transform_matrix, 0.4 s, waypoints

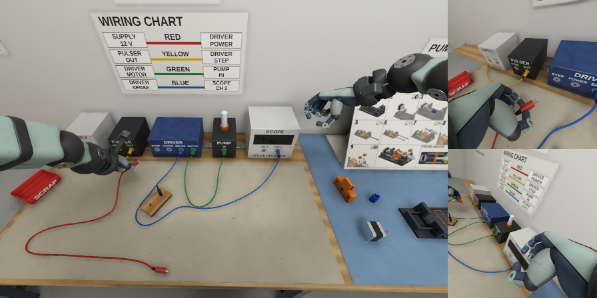R 542 -233 257, -19 39 -90, 90 43 0, 12, tips 14 22 91, 14 57 92, 5 37 62, -9 34 55. L 529 286 89, 27 -48 -83, -55 -79 27, 2, tips 14 -28 90, 15 -49 92, 5 -38 53, -8 -36 47. Base. Head 0 45. Camera 135 0 569, 70 0 -71, 0 -100 0
right matrix: -0.386 0.903 -0.188 0.542 0.814 0.429 0.392 -0.233 0.435 -0.002 -0.901 0.257; gripper: 0.012; thumb: 0.014 0.022 0.091; index: 0.014 0.057 0.092; middle: 0.005 0.037 0.062; ring: -0.009 0.034 0.055
left matrix: 0.787 -0.553 0.273 0.529 -0.387 -0.787 -0.480 0.286 0.481 0.272 -0.834 0.089; gripper: 0.002; thumb: 0.014 -0.028 0.090; index: 0.015 -0.049 0.092; middle: 0.005 -0.038 0.053; ring: -0.008 -0.036 0.047
base: 0.000 0.000 0.000
head: 0.000 0.787

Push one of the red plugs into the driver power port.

right matrix: -0.385 0.903 -0.189 0.543 0.814 0.429 0.392 -0.233 0.435 -0.002 -0.900 0.256; gripper: 0.011; index: 0.014 0.056 0.092
left matrix: 0.871 -0.313 0.378 0.574 -0.119 -0.882 -0.457 0.223 0.476 0.353 -0.805 0.065; gripper: 0.000; thumb: 0.015 -0.035 0.087; index: 0.016 -0.041 0.088; ring: -0.008 -0.035 0.047
